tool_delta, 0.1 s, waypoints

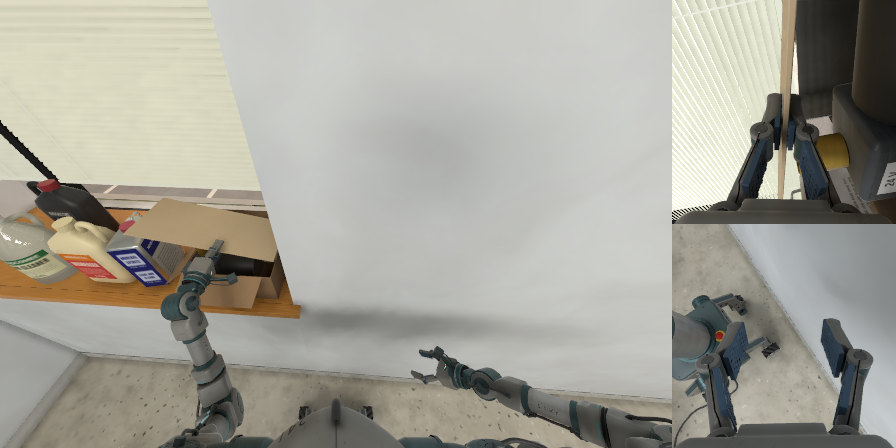R 291 902 222, -58 72 39, 57 0 82, 67. L -392 572 487, 5 7 100, -22 97 -6, 3. Base. Head 0 44. Camera 1839, 0 70 72, 100 0 0

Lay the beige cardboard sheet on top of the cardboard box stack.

R500499500 L483461480499501500497 B500500500 E504500
